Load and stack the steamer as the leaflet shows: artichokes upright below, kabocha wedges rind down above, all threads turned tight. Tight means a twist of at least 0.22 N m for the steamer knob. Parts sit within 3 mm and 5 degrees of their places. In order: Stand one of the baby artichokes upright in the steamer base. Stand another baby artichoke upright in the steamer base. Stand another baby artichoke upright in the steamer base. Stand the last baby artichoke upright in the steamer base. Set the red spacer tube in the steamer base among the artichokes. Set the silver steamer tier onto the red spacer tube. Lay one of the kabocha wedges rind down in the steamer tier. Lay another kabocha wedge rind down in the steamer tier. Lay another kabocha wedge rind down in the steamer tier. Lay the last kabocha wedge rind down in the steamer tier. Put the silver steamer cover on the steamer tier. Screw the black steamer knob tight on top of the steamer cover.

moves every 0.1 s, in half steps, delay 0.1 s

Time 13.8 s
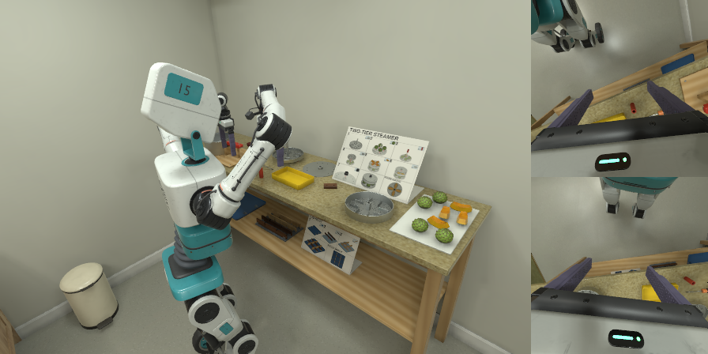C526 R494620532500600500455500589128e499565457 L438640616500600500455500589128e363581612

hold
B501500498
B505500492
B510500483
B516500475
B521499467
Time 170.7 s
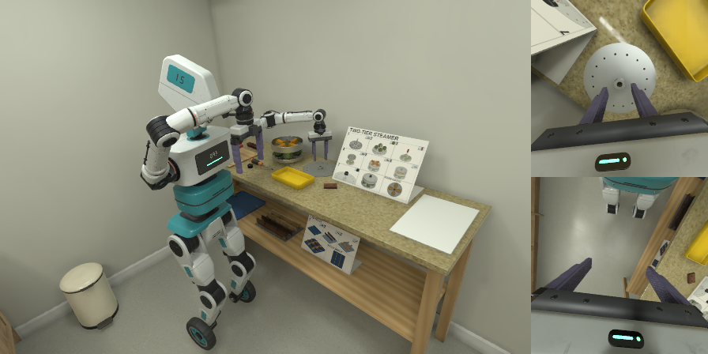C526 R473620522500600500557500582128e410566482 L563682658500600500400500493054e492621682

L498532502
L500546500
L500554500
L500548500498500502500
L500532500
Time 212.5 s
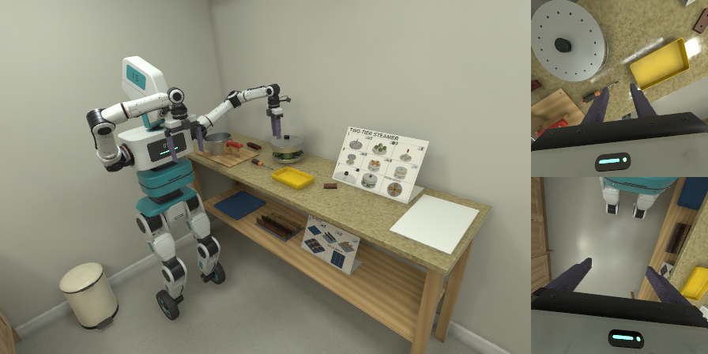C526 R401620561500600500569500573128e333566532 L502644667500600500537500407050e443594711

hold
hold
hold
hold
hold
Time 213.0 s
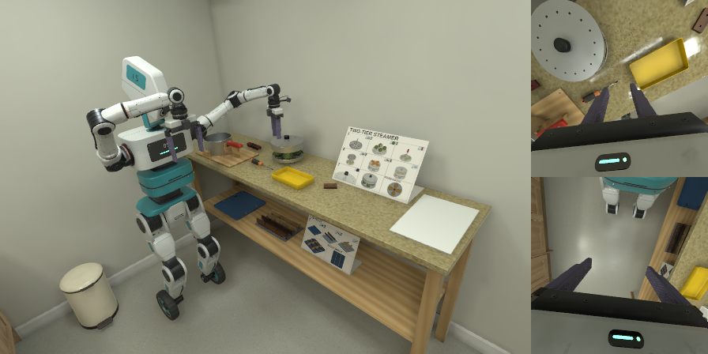C526 R401620561500600500569500573128e333566532 L502644667500600500537500407050e443594711

hold
hold
hold
hold
hold
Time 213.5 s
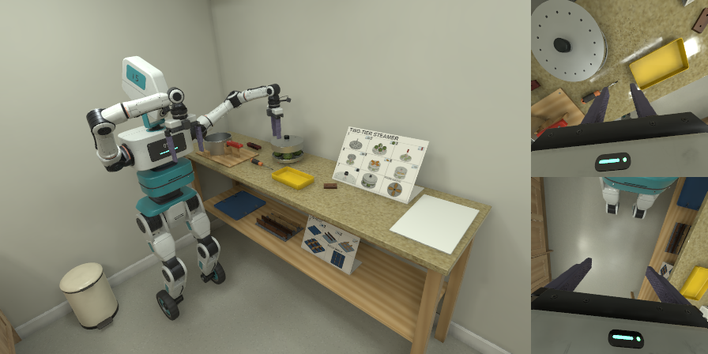C526 R401620561500600500569500573128e333566532 L502644667500600500537500407050e443594711

done
